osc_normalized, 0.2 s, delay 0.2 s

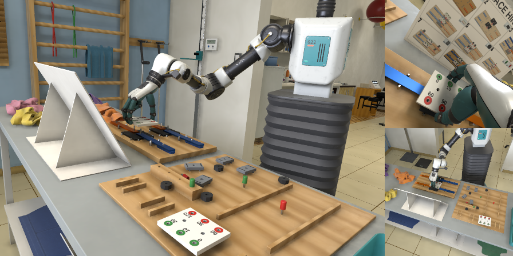R 499 -494 89, -1 0 -100, 93 -37 -1, 75, tips 15 0 124, 24 90 125, 6 90 125, -10 43 56, -22 42 51. Base. Camera 1265 152 315, -85 -48 -24, -50 86 7

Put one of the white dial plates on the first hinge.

[-0.002, -0.003, -0.027, 0.000, -0.002, 0.010, -0.25, 0.000, 0.000, 0.000, 0.000, 0.000, 0.000, 0.000, 0.000, 0.000, 0.000, 0.000, 0.000, 0.000, 0.000, 0.000, 0.000, 0.000, 0.000]
